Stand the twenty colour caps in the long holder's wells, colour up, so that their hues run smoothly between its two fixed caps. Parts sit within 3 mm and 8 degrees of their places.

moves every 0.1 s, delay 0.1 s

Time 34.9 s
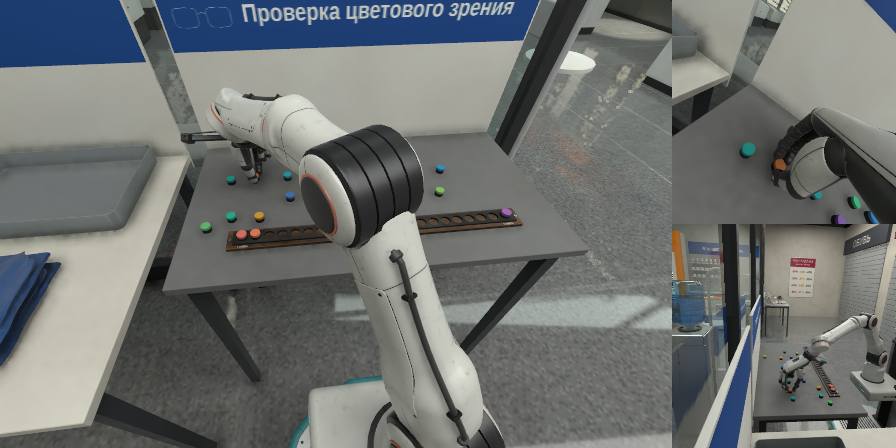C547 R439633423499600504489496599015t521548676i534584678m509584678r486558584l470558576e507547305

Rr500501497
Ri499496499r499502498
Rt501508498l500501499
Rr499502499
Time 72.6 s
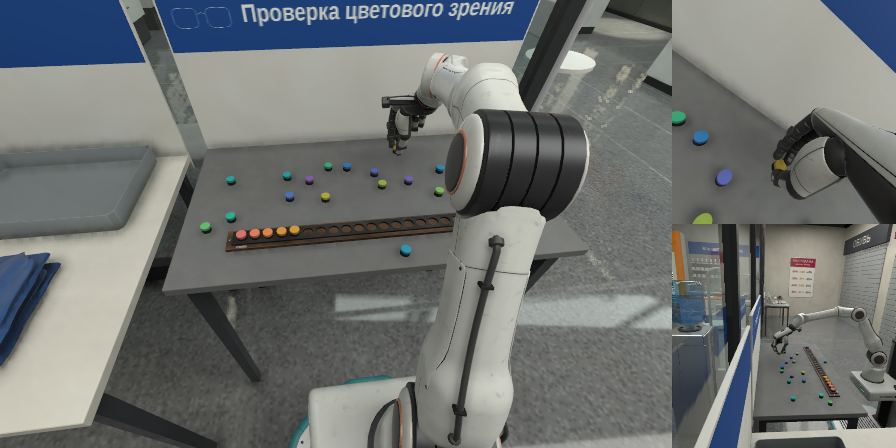C547 R545622442499600505489495599015t521547676i534583678m509584678r486559581l469559573e541541305

R465498458
R465500458
R465499457
R465499458
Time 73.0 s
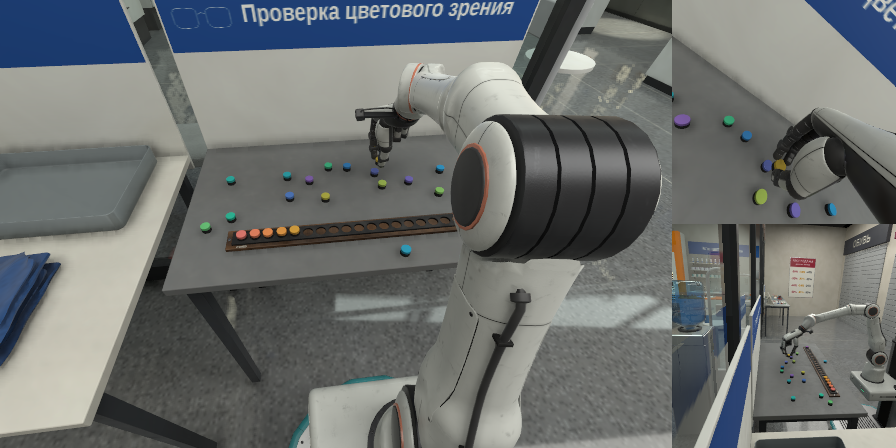C547 R529620424499600506489494599015t521547676i534583678m509584678r486560580l469560573e537534288

R465500458498499500500
R465500457
R466500458
R465500458
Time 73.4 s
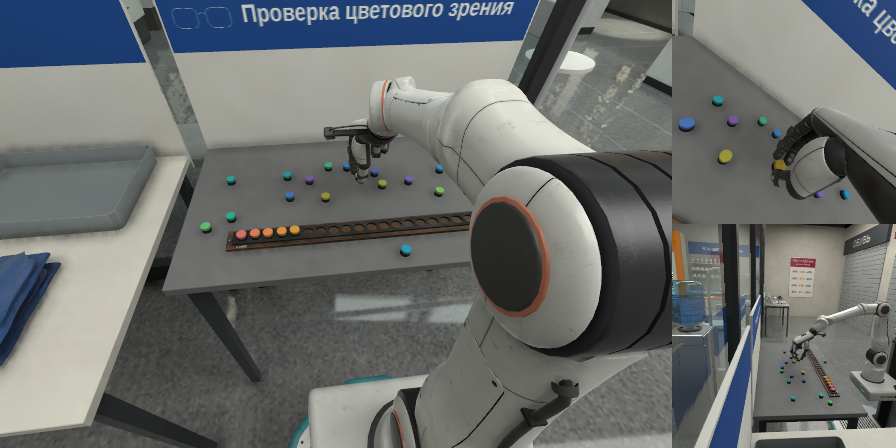C547 R514620406500600505488495599015t521547676i534583678m509584678r486560580l469560573e535531271

R465500459
R465499458499500500500
R465500458
R466501459
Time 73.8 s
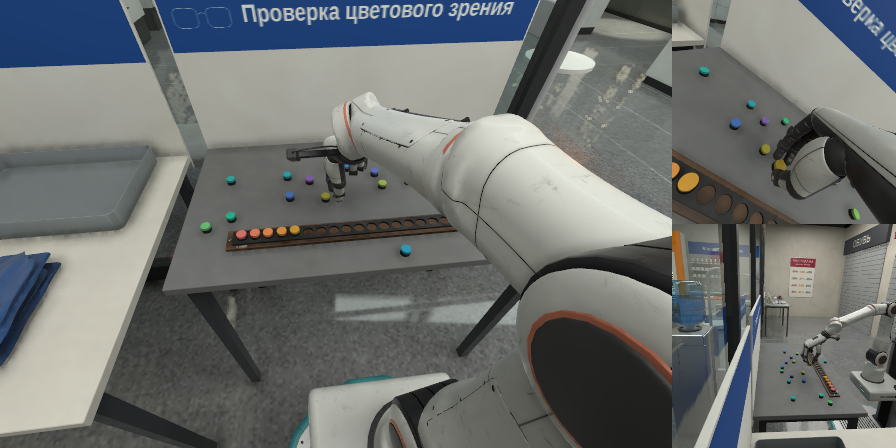C547 R499620388500600506489494599015t521547676i534583678m509584678r486560580l469560573e538530257

R468504462
R472508467
R479513476
R489514487
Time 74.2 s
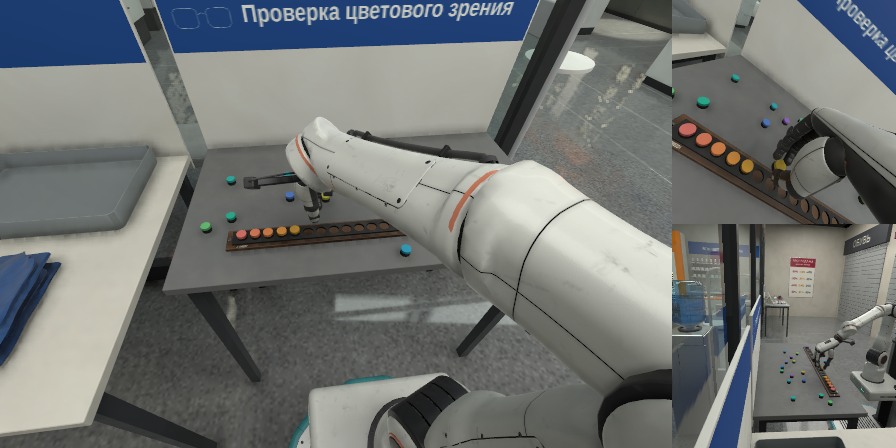C547 R485622372500600506489494599015t521547676i534583678m509584678r486560580l469560573e544531250

R496513495
R500508499
hold
hold
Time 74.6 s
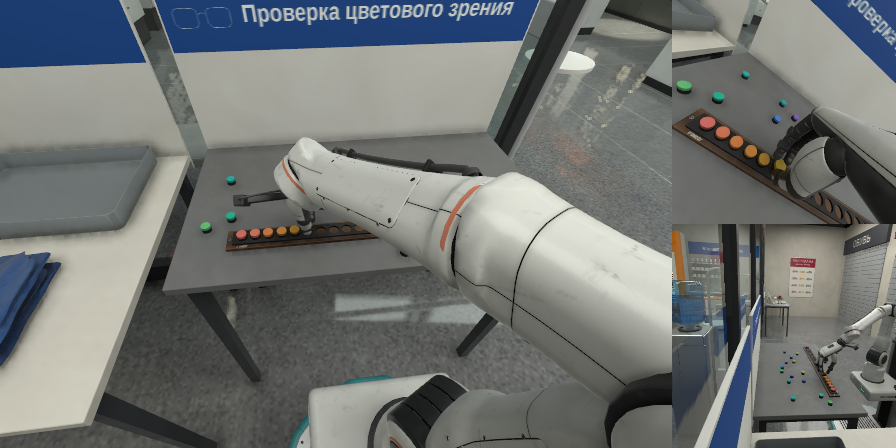C547 R482627368500600505488495599015t521547676i534583678m509584678r486560580l469560573e544531250

hold
hold
hold
R501499501
hold
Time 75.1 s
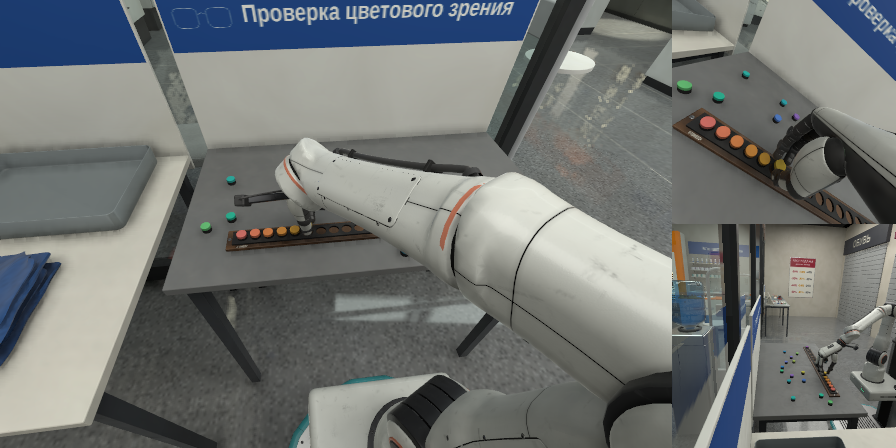C547 R482627368500600504488496599015t521547676i534583678m509584678r486560580l469560573e544531250

hold
hold
R500504500
R501508500
R501509500
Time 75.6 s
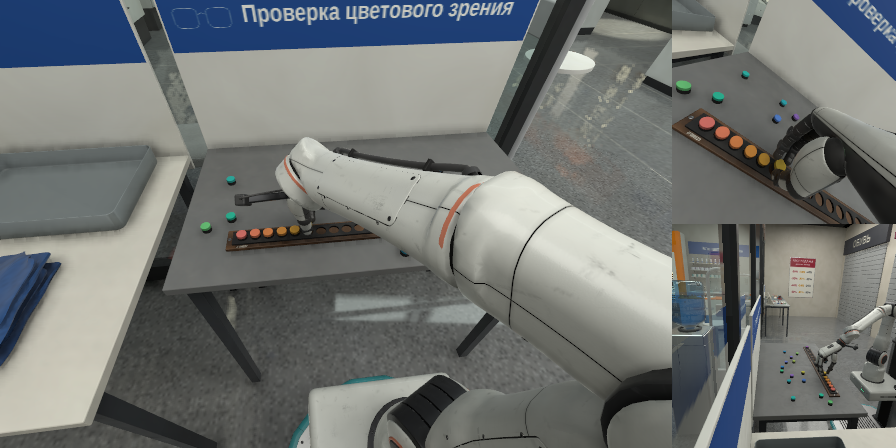C547 R482627369500600504488496599015t521547676i534583678m509584678r486560580l469560573e544531251

R501506500
hold
Rt502510498i499495499m500494498r500502499
hold
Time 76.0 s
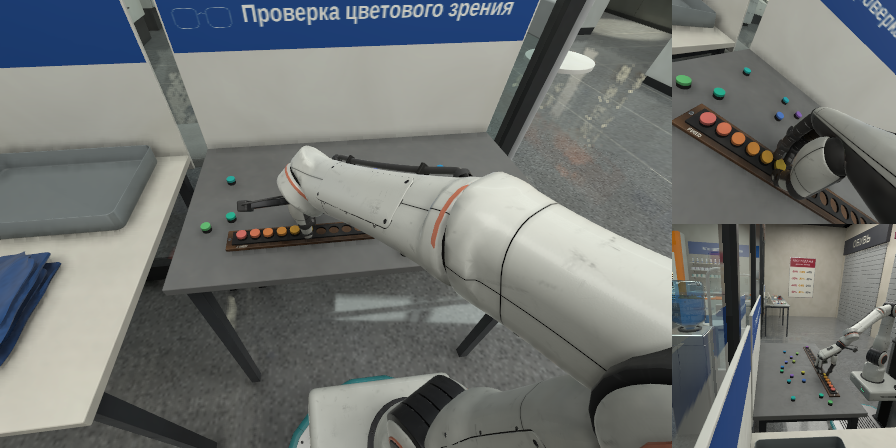C547 R483630369500600504488496599015t521547676i534583678m509584678r486560580l469560573e543531252

hold
Rt501508498i499496499m500496498
R500500500500501500500t500503499i500499499m500499499r500499500
Rt500499500i500501500m500501500
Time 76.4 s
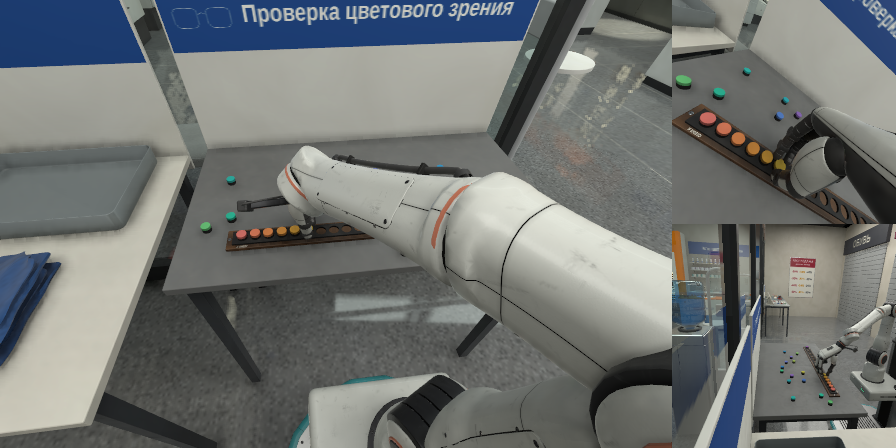C547 R483630369500600504488496599015t522547677i534583678m509584678r486561579l469560572e543531252

R501500500500501500500t500499500i500501500m500501500
R501499500500502500500t500498500i500502500m500502500
Rt500498500i500503500m500503500
R500499500500501500500t500495500i500507500m500506500r500500502l500499502
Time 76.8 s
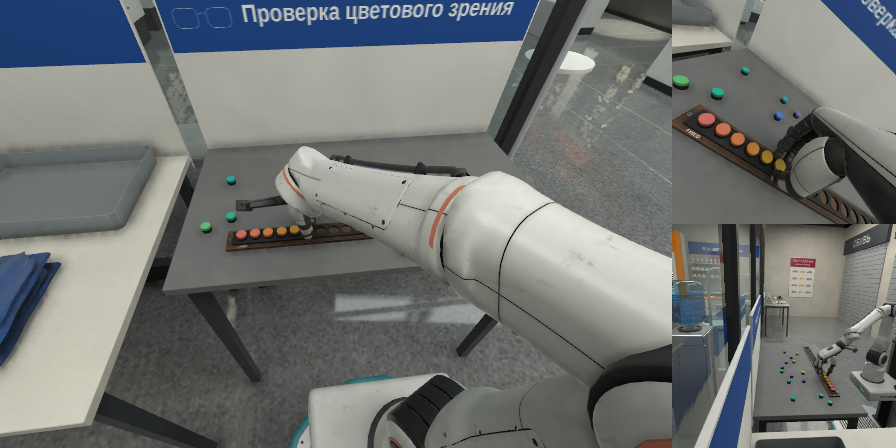C547 R483630369500600504491496599019t522545677i534584678m509586678r486560579l469560573e543531252

R501498500500501500500t500494500i500509500m500508500r500499502l500500504
R501492500i499507500m500506500r500498508l500498505
R501484502r500498506l502497508
R505479514500499500500l502496505
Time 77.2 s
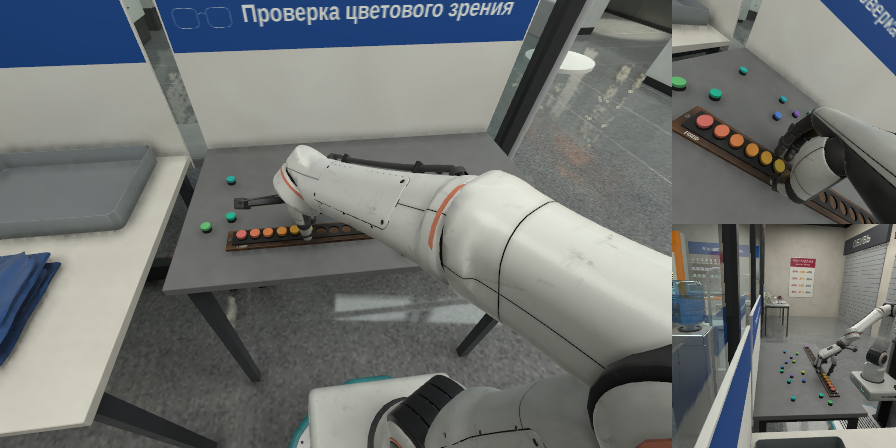C547 R483629369500600504492496600033t521539677i534593678m509594678r486559583l468559576e543531252

R510478529r500500503l501498504
R513484542500499500500r500500503l500500503
R515493547500499500500l500500503
R516501547r500500503
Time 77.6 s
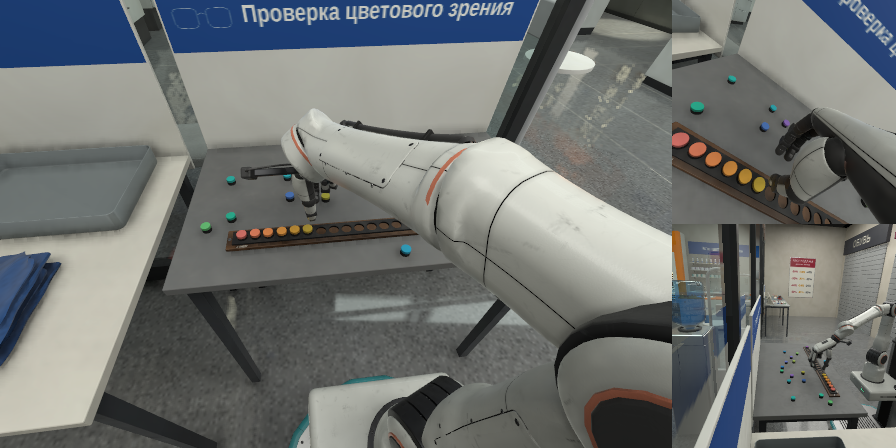C547 R486621380500600504491496599035t521538677i533594678m509594678r486558589l470555583e540530256

R515506543501499500500r500500503
R512512535
R509516525r500499502
R505515512502500500500
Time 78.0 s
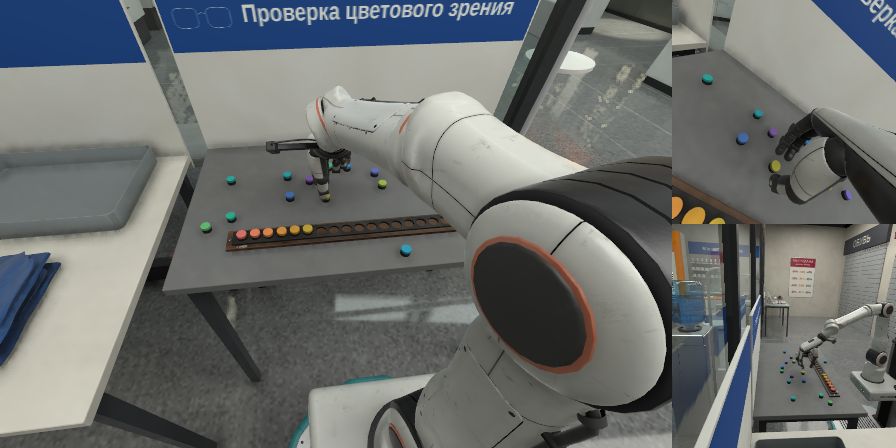C547 R491623398500600503489497599035t521538677i533594678m509595678r486558593l469555585e533531271

R502511503
R501506498
R501502499501499500500
R501499499
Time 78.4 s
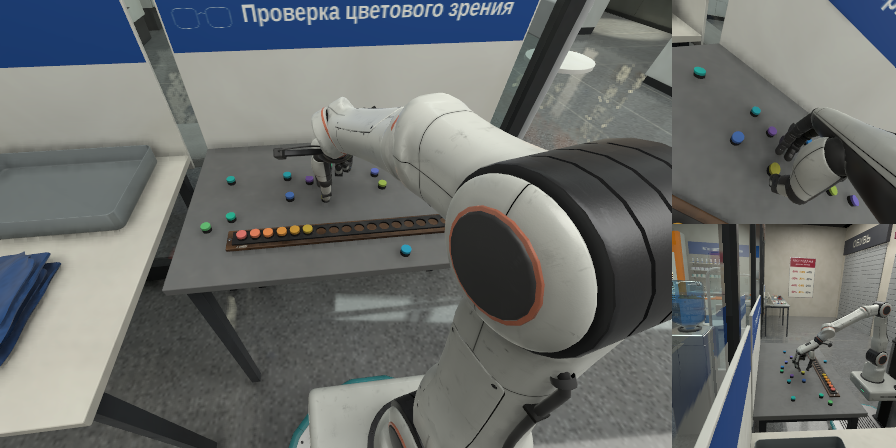C547 R493628402500600504489496599035t521538677i533594678m509595678r486557594l469555585e532531274

hold
R500500499t500504500i500496500m500497500
R500507499t500506500i500494500m500494500
R501512499t500506500i500494500
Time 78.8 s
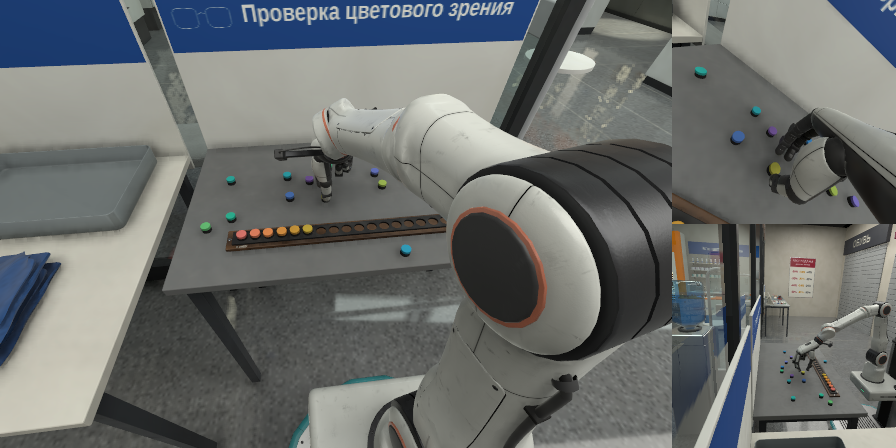C547 R493629402500600504488496599033t522539677i533594678m509594678r486557594l469555585e532531274

R501510499t500505500i500494500m500494500
R501505500t500505500i500494500m500494500
Rt500505500i500494500m500494500
Rt500500499i500498500m500498500
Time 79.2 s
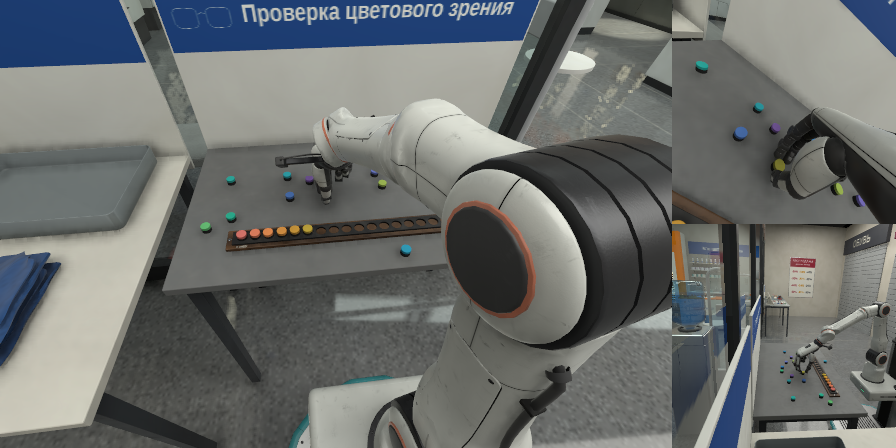C547 R493633402500600504488496599018t522546677i533586679m509586678r486557594l469555585e532531276

Rt500505499i500497499m500499499r500500499
Rt500509497i499496498m500497498r500500496l501501497
R500500499t501512497i499495498m499496498l501501496
Rr500500496
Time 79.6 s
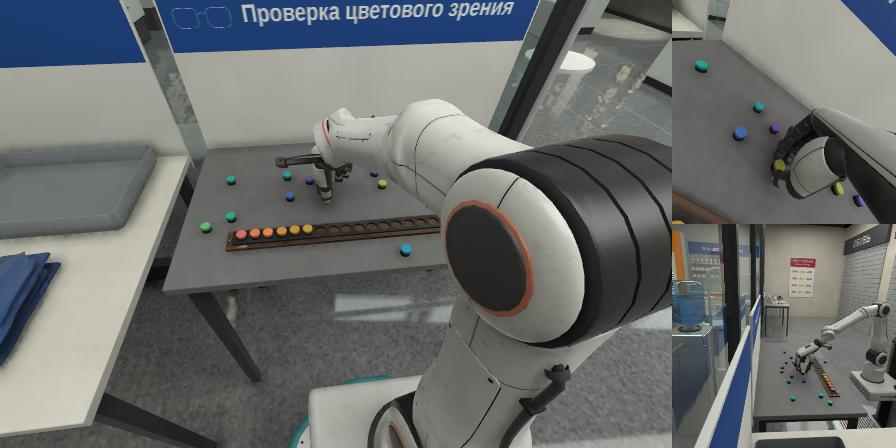C547 R493633402500600504488496599016t521547677i534584678m509585678r486557593l470556584e532531276

Rt501511497i499494498m500495498r500500496l501501496
Rm500495498r500500496
Rr500501496l501501497
Rr499501496l500501497
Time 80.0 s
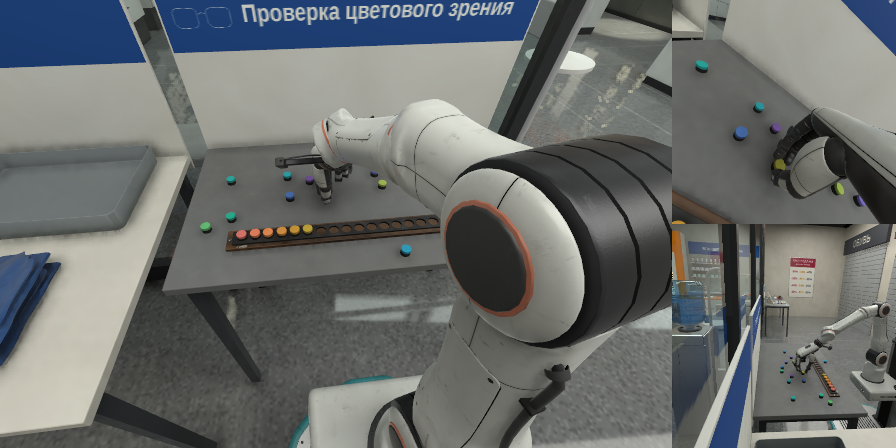C547 R493633402500600504488496599015t521548677i534584678m509584678r486557587l470557578e532531276

R501498499
R501492499r499501496l500501497
R501484497
R500476487l500501497
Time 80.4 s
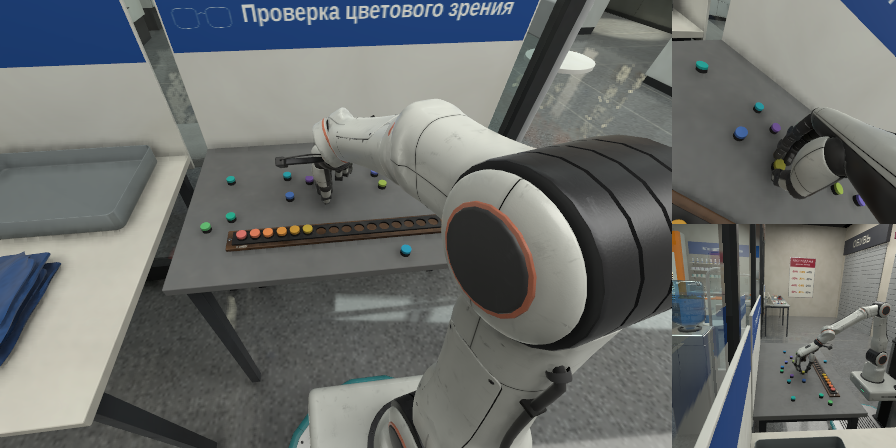C547 R493632402500600504488496599015t521548677i534584678m509584678r486558583l469558575e532531275

R499472475r500502498
R498476462
R497486454
R497495452r499502499
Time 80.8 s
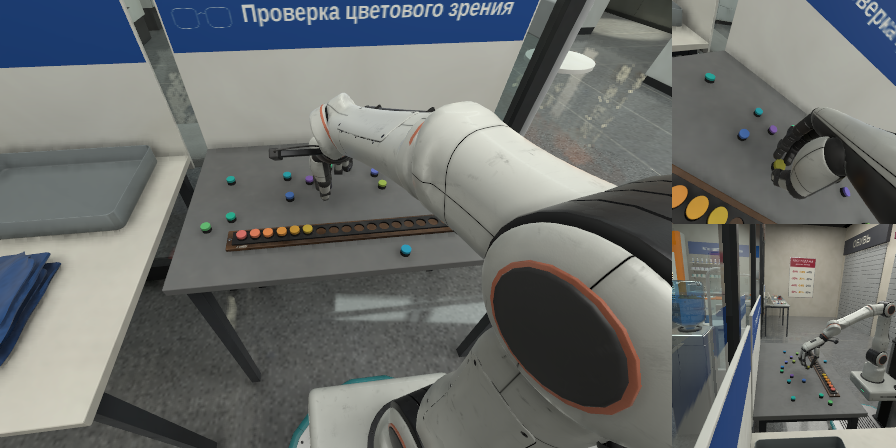C547 R492622392500600505488495599015t521548677i534584678m509584678r486560580l469559572e536530263

R497502454499500500500
R498509463
R499514474
R500514487
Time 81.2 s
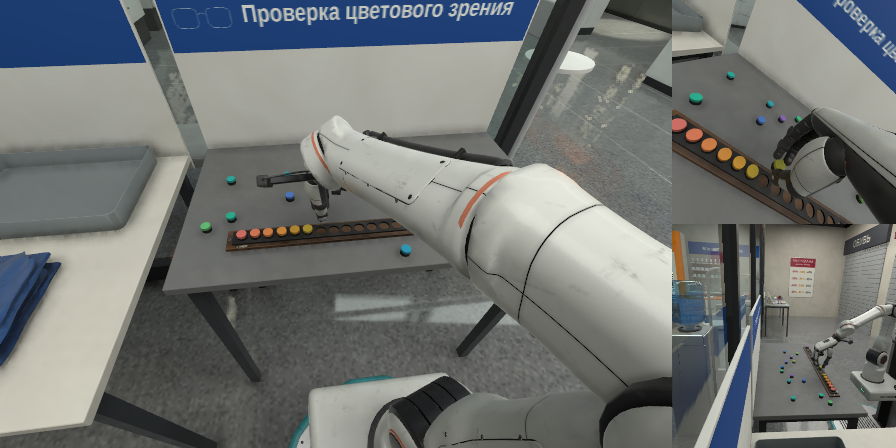C547 R491622373500600506488494599015t521548677i534584678m509584678r485561579l469559572e544532248

R500512495
R500506500
R500502500
hold
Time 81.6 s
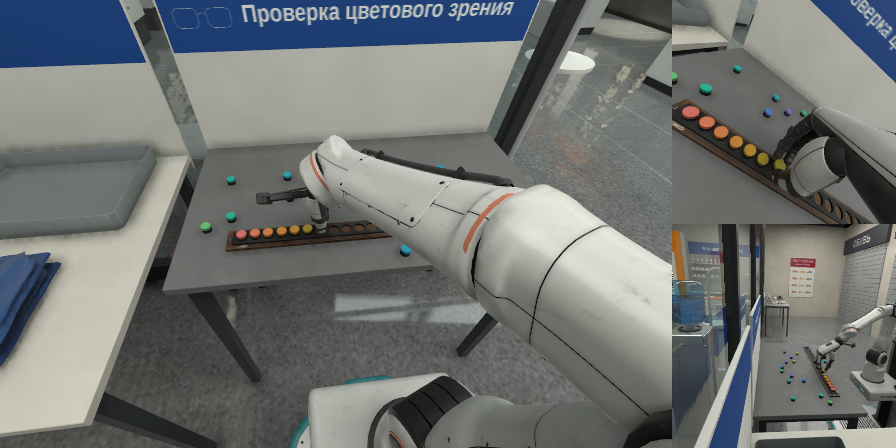C547 R491627370500600505488495599015t521548677i534584678m509584678r485561579l469559572e544532247

hold
R501504500
R501508500
R500508500
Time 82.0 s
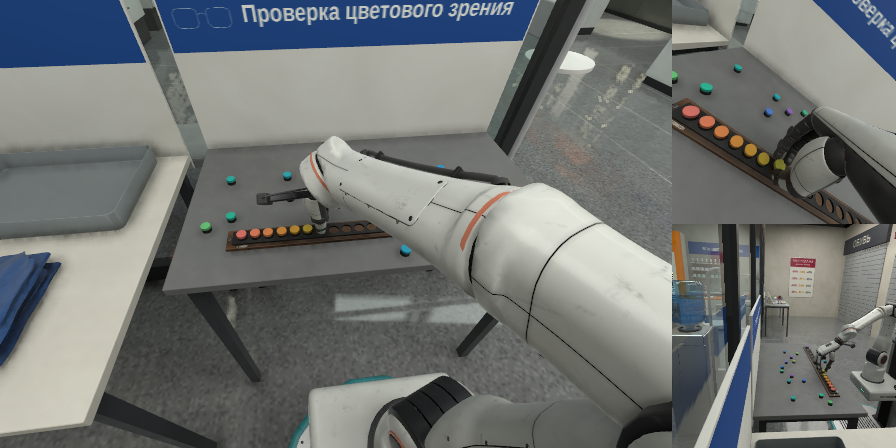C547 R491628370500600504488496599015t521548677i534584678m509584678r485561579l469559572e544532247

R500506500
hold
hold
hold
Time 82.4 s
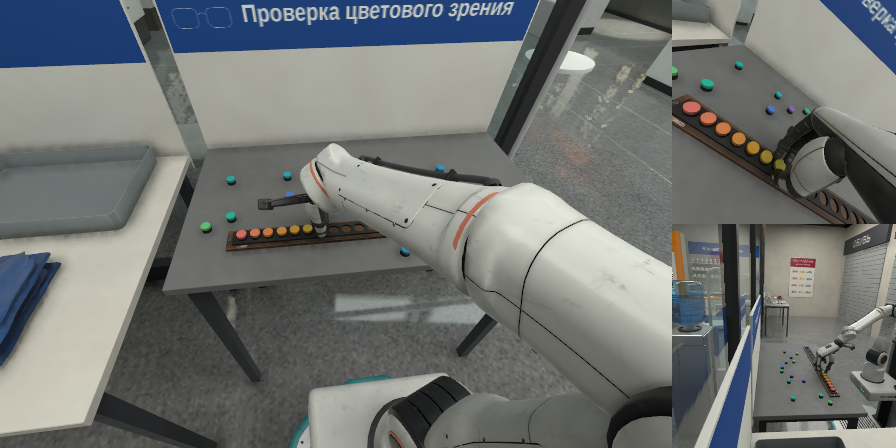C547 R491630370500600504488496599015t521548677i534584678m509584678r485561579l469559572e544532248

R501500500500501500500t501505499i499497499m500498499
Rt500501500i500499500m500499500
R500499499500501500500t500499500i500501500m500501500
R500499499500502500500t500499500i500502500m500502500
Rt500498500i500503500m500503500
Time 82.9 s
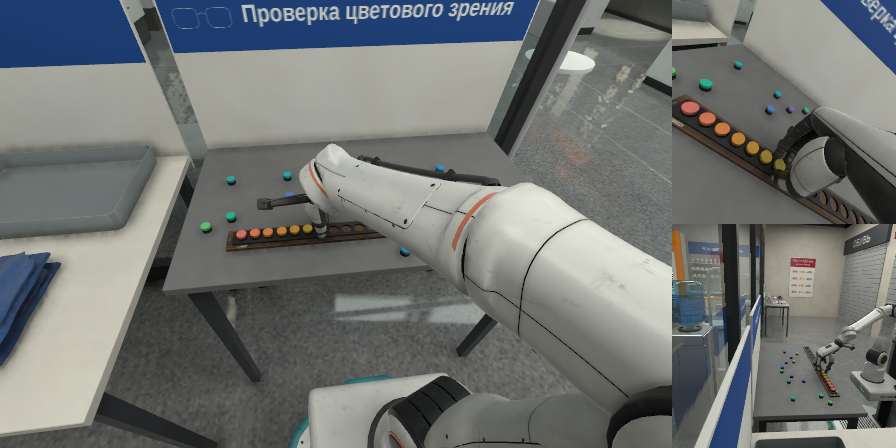C547 R491630370500600504489496599017t521546677i534585678m509585678r485561579l469559572e544532248

R501500500500501500500t500497500i500503500m500503500
Rt500493500i500508500m500508500r500498505l501498504
R501498500500501500500l500498504
R500491500r500497509l501497508
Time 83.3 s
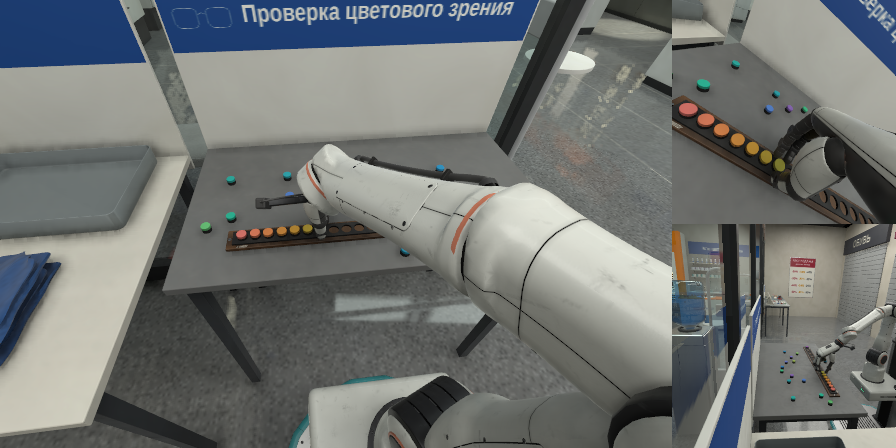C547 R491630370500600504491496600026t521542677i534589678m509589678r485560580l469559573e544532248

R502482502r500499506l500499505
R513478514r500500505l501500504
R526479526500499500500r500500503l501500502
R534486536r500500503l501500502
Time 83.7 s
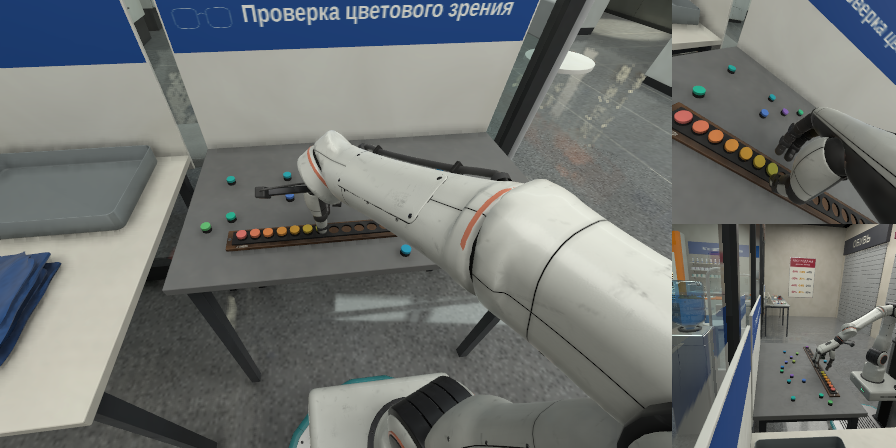C547 R493624372500600505492495600034t521539677i534594678m509594678r486558589l469556581e544532248

R537493539r500500503l500500502
R538498539500500500500r500499502l500500502
R539499540r500499502
R538500539501500500500l501499501
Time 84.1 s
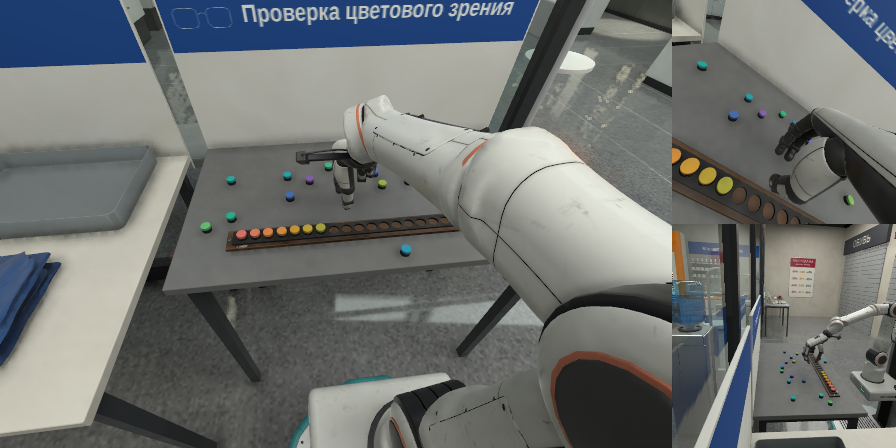C547 R508620389499600503491497599035t521538677i534594678m509594678r486558593l469556583e538530256

R539500540
R539503540
R536506537502499499500
R529512530
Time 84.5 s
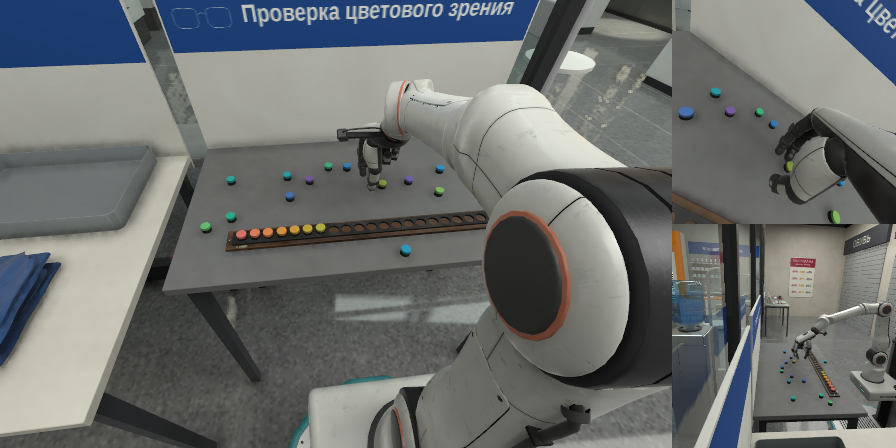C547 R524621406499600503490497599035t521538677i534594678m509594678r486557594l470555584e536531272

R521516521
R511516510501500500500
R504513502
R500507498
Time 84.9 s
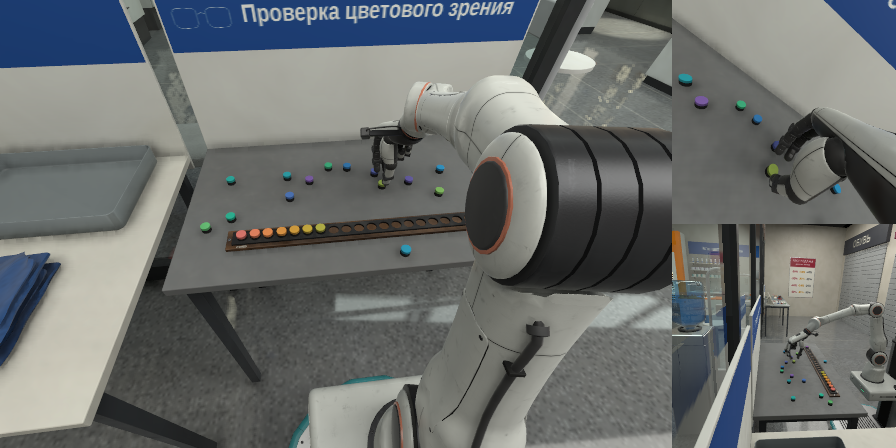C547 R534627416499600503488496599035t521538677i534594678m509594678r486557594l470555584e537532283

hold
hold
hold
hold
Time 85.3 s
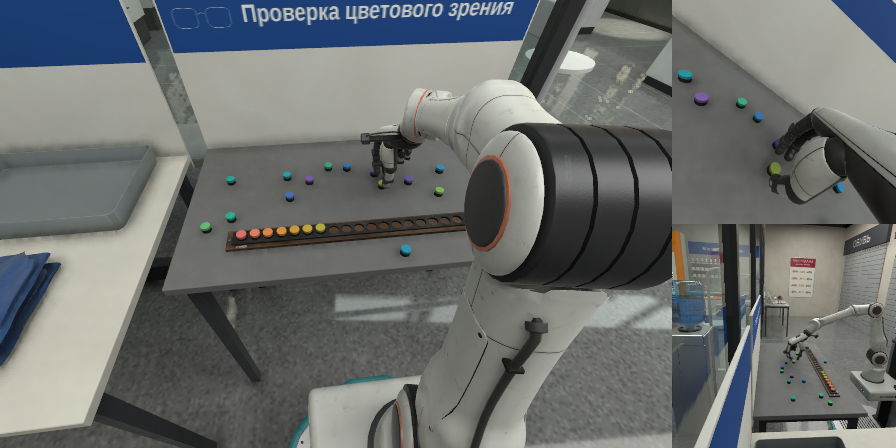C547 R534629416499600504489496599035t521538677i534594678m509594678r486557594l470555584e537532283

hold
hold
R500499499
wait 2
R500507499t500506500i500494500m500495500
R500513499
R500511499t500506500i500493500m500495500
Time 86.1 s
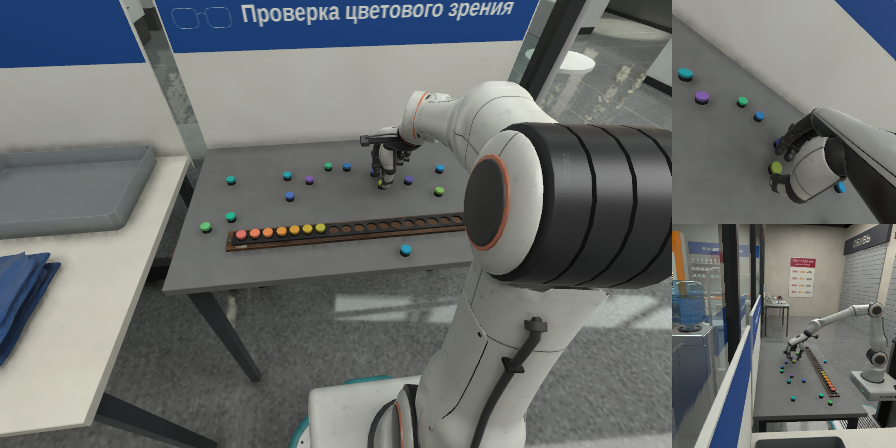C547 R534631416499600504489496599029t521541677i534591679m509592678r486557594l470555584e537533283

R500505499t500505500i500493500m500495500
Rt500505500i500493500m500495500
Rt500505500i500493500m500495500
Rt500502499i499498499m500499499
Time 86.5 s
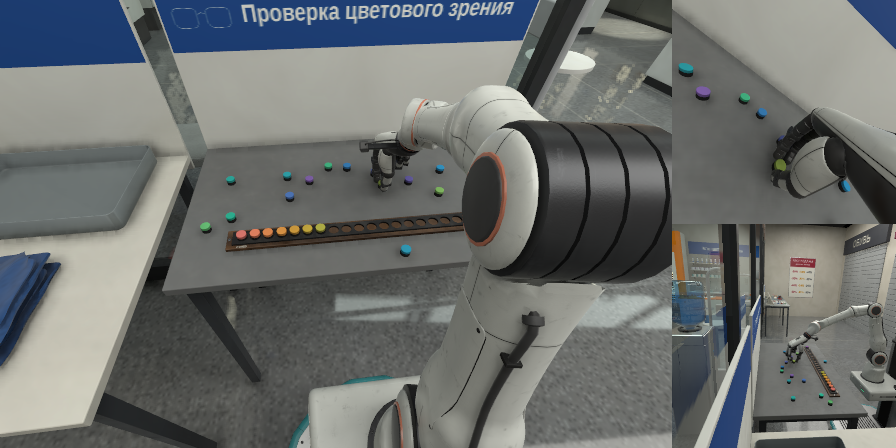C547 R534633416499600504489496599017t521547677i534583679m509586678r486557594l470555584e537533284

Rt501506497i499497498m500498498r500500498l500500499
Rt501510497i499496498m500497498r500500496l501500496
Rt501511497i499495498m500496498r500500496l501501496
Rr500500496l501501496
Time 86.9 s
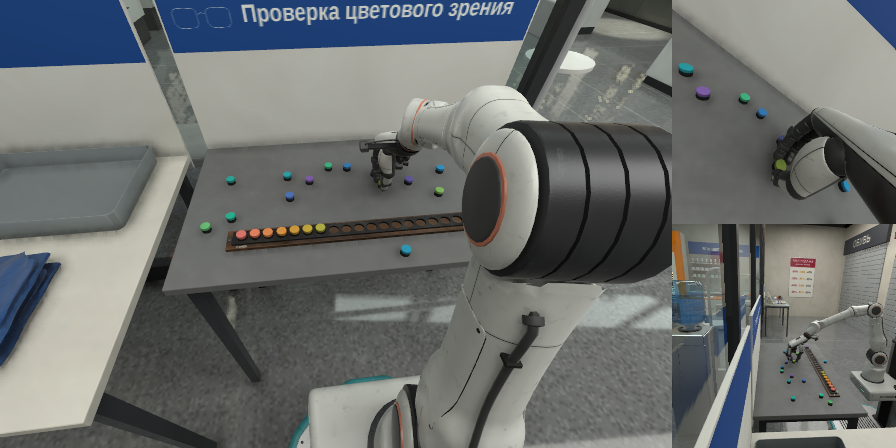C547 R534633416499600504489496599015t522548676i534583678m509586678r486557591l470555582e537533284

Rr500500496l501501496
Rr500501496
Rr500501496l500501497
R500498499m500496499r500501496l500501497
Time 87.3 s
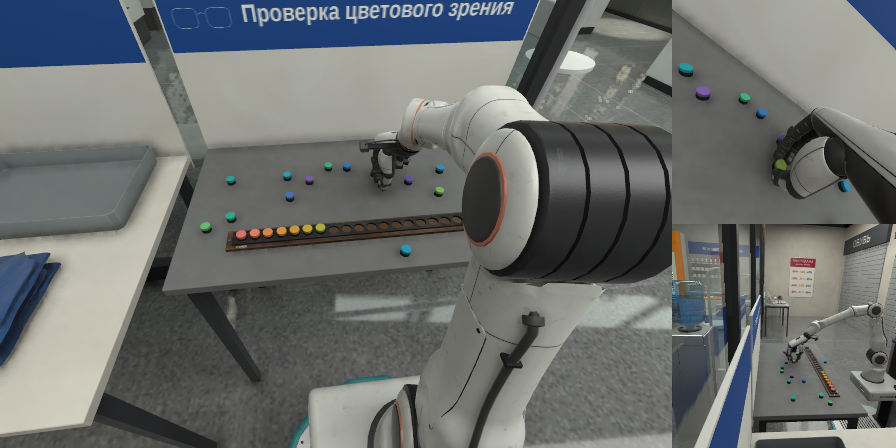C547 R534633416499600504489496599015t522548676i534583678m509586677r486557586l470557577e537533284

R500491499
R499483498r500501496l500501497
R492475488
R483473476
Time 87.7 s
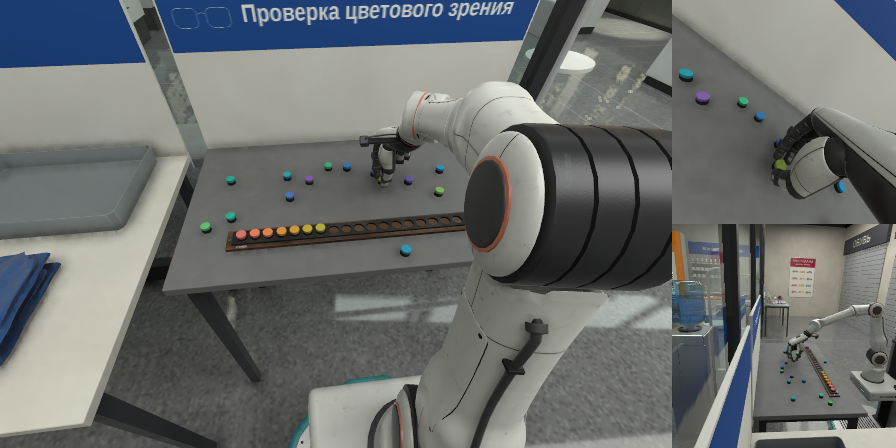C547 R533628415499600504489495599015t522548676i534583678m509586678r486558582l469558574e537532283

R474477466r499502499l500501499
R470486461
R468494458
R468498458r500502499
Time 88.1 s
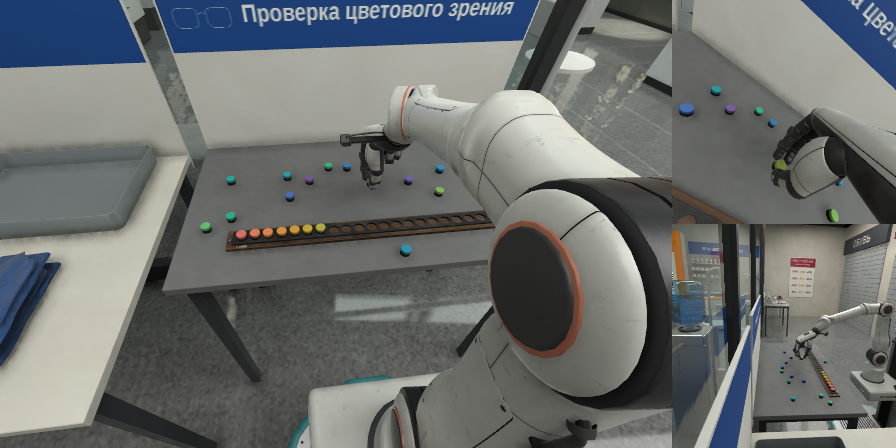C547 R522620401500600505489495599015t522548676i534583678m509586678r486560580l469559572e536530268

R467500458
R468500459
R469502459
R470504461
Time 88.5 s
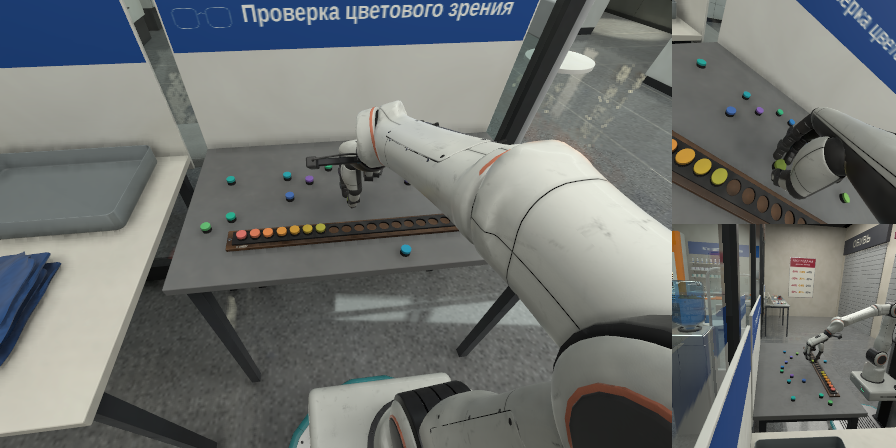C547 R508620383500600506489494599015t522548676i534583678m509586678r486561579l469559572e538531251

R475509468
R483513478
R490515487
R496512495
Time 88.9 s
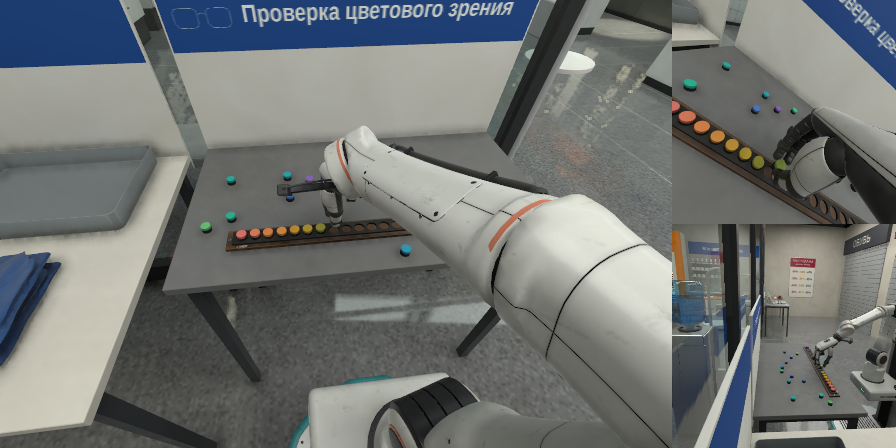C547 R499624371500600505489495599015t522548676i534583678m509586678r486561579l469559572e544533243

R500507500
hold
hold
hold
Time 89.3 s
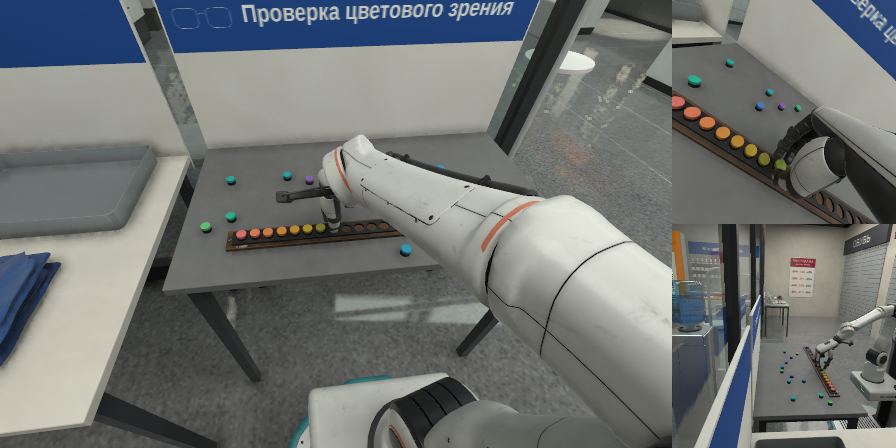C547 R498627370499600504489496599015t522548676i534583678m509586678r486561579l469559572e544533244

R500504499
R500508499
R501508500
R501505501
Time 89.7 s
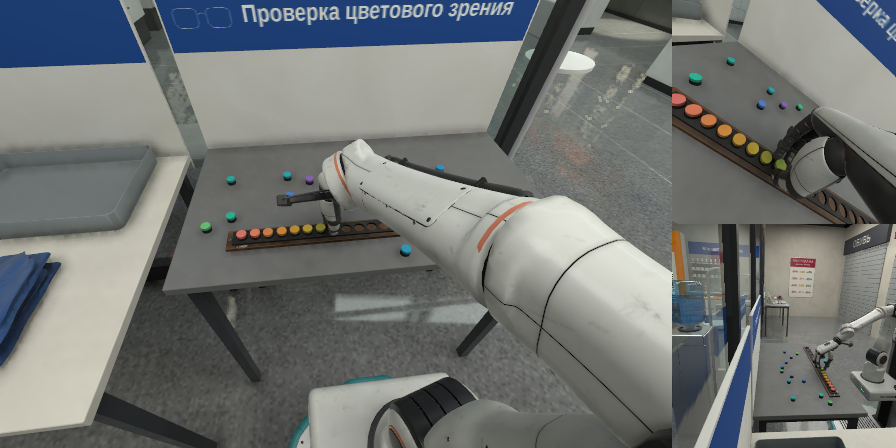C547 R498629370499600504489496599015t522548676i534583678m509586678r486561579l469559572e543532244

R500503500
hold
hold
hold
R501500500500499500500t500505499i500497499m500498499
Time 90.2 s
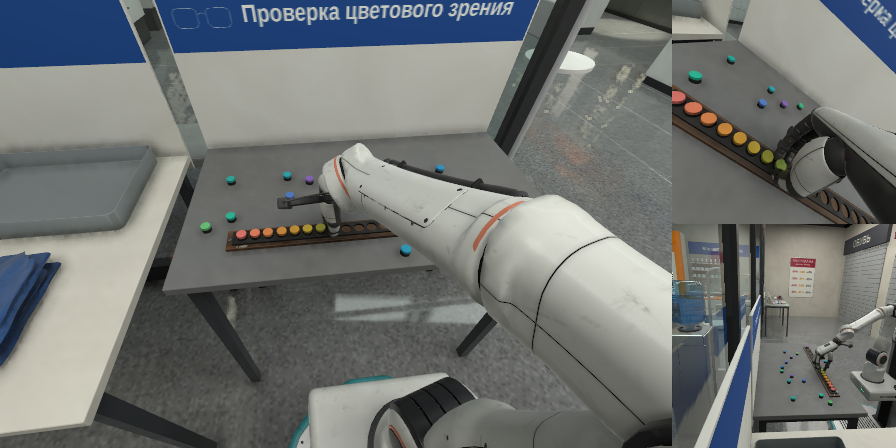C547 R498630370499600504489496599015t522548676i534583678m509586678r486561579l469559572e543532245

Rt500499500i500499500m500499500
R500499500500499500500i500501500m500501500
Rt500499500i500502500m500502500
R501499499500498500500t500499500i500503500m500503500
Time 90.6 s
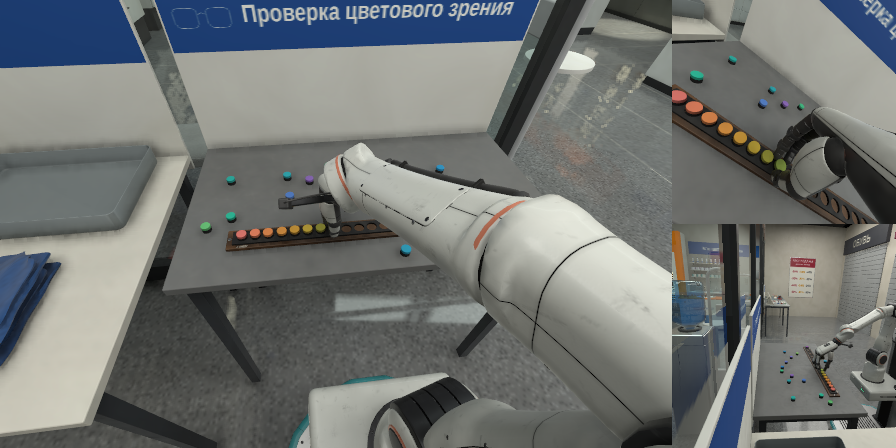C547 R498630370499600504487496599018t521546677i534584678m509587678r486561579l469559572e543532245

R501498499t500497500i500503500m500503500
R501491500t500493500i500509500m500507500r500497504l501498504
R503483502m500505500r500496505l500498504
R516478508r500498508l501497508
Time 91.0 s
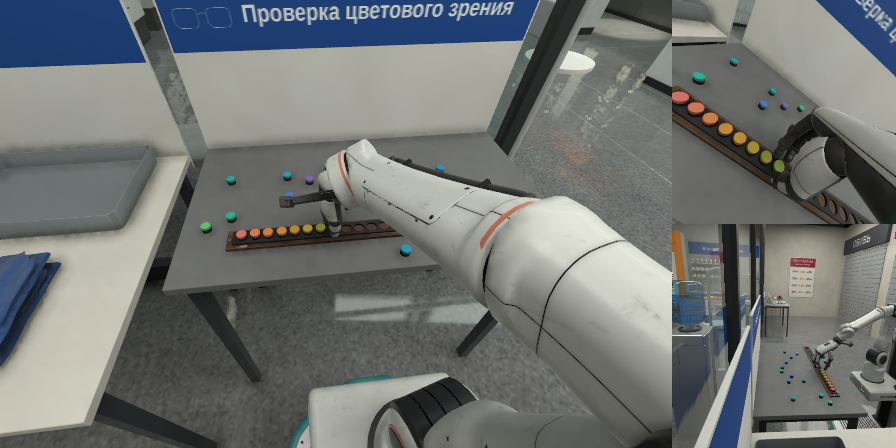C547 R498628370499600504486496599029t521541677i534591678m509592678r486559582l469558574e543533244

R531479515r500499505l500499505
R541486520i499500500r500500504l501500505
R546493523500501500500r500500503l501500502
R548498523r500500503l501500502
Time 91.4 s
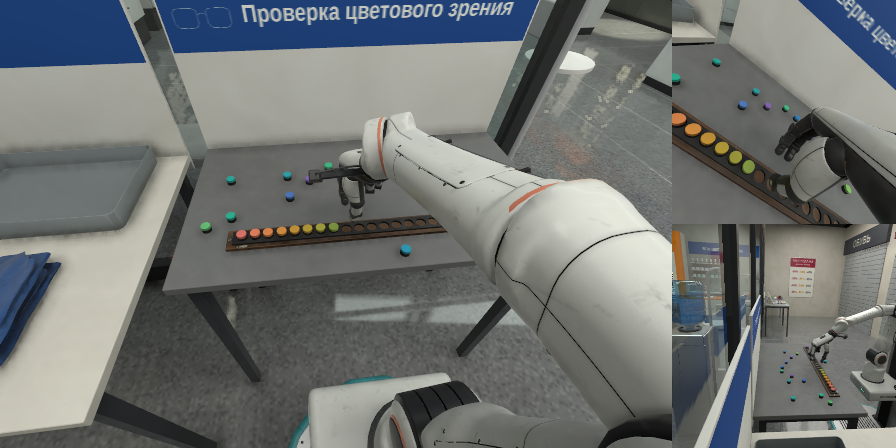C547 R512620377499600504486496599033t521539677i534594678m509594678r486558589l469557581e540532243

R549500523r500500503l500500502
R550500524r500500503l500500502
R549500524
R548500523501501499500l501499501
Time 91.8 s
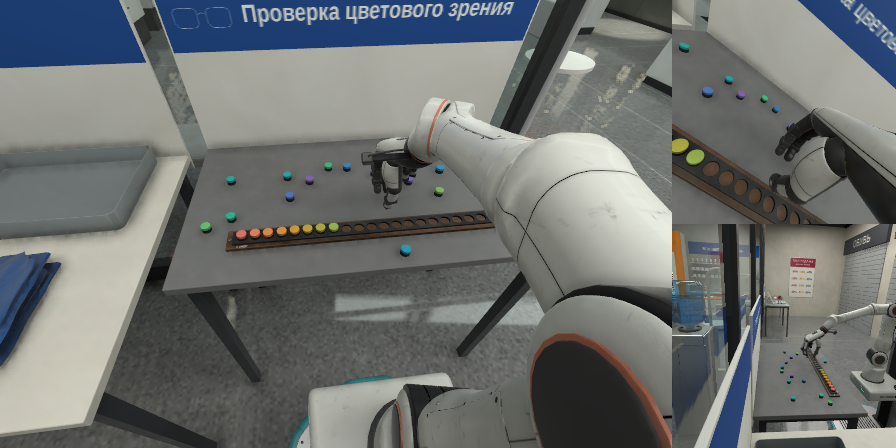C547 R533620388498600504486496599033t521539677i533594678m509594678r486558593l469556584e535531252

R548500523
R549500524
R547501523500501499500
R548503523r500500501
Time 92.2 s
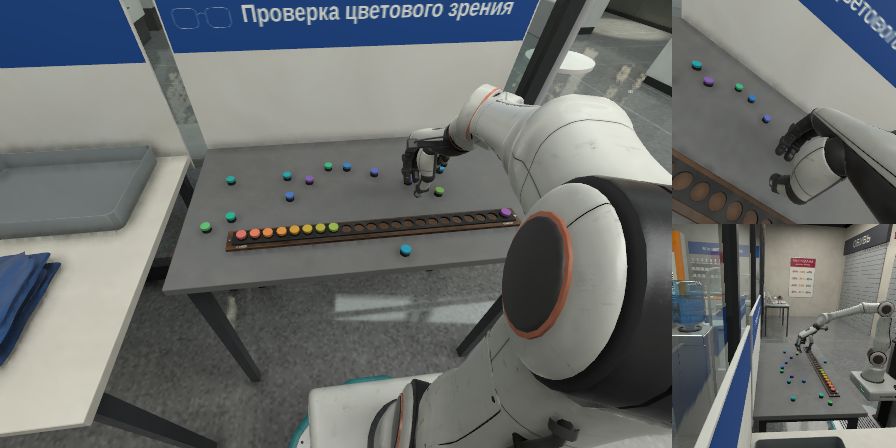C547 R554620398498600504487496599033t521539677i533594678m509594678r486558593l470555584e537530266

R545506521
R536511517501501499500
R525516512
R512516506
